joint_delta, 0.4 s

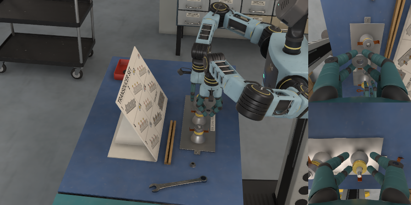R joints 101 42 -102 120 -85 82 -8, 388 -113 58, -1 0 -100, -11 -99 0, 46, tips 19 -31 131, 19 31 131, -19 26 130, -19 -26 130. L joints 121 43 -106 124 -68 83 71, 362 113 137, 0 0 -100, 99 -11 0, 8, tips 20 12 129, 19 -12 129, -19 -15 130, -19 15 130. Torso joints 591. Base. Camera 565 1517 1164, 1 -82 -58, -100 -2 2

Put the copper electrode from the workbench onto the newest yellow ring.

R515501516499523518502501t500500500i500500500m500504501r500495501 L500500500500500500500493t499493497i500511496m500513495r500487495 B500500500
